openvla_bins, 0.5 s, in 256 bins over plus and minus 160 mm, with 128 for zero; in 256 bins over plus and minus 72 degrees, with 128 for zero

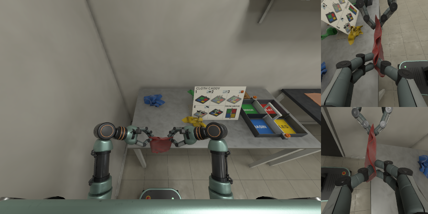R 59 167 585, -73 29 62, 0 -90 43, 0, tips 0 -9 144, 12 8 146, -12 7 146. L -58 166 584, 73 29 62, 0 90 -43, 0, tips 0 9 145, 12 -9 146, -12 -8 146. Base. Head 0 49. Camera 1610, 0 -66 -75

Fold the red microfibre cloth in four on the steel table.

128 145 174 127 128 128 0 128 128 128 128 128 128 128 128 128 129 146 174 127 127 128 0 128 127 127 128 129 127 128 128 127 128 128 128 128 128
